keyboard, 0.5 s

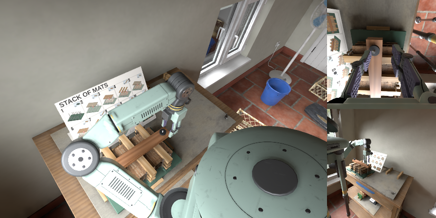R 95 676 479, -3 100 2, 68 4 -73, 44. Base. Camera 891, 8 76 65, 99 -11 0

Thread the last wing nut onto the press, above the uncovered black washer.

> d106 f25 w75 k2 q9 j1
